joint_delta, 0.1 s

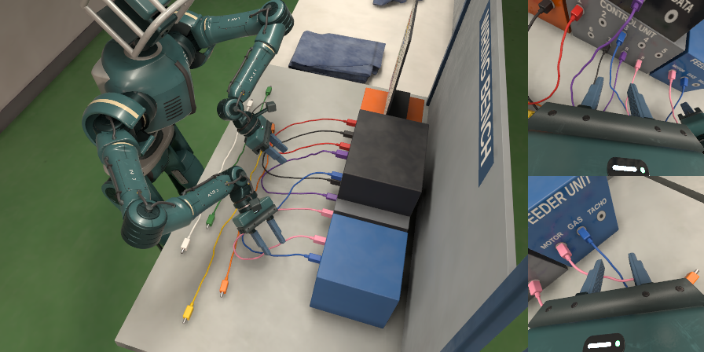R joints 95 53 -116 124 30 -86 -66, 498 -283 106, 68 -38 -63, -50 -87 -1, 44. L joints 114 4 -112 117 59 -84 -47, 443 -21 179, 74 6 -67, 19 -97 13, 44. Torso joints 420. Base. Camera 643 -926 1166, -17 62 -76, 95 30 3

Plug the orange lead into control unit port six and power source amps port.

R481493505504528408575500 L487506476539560394626500 B500500500
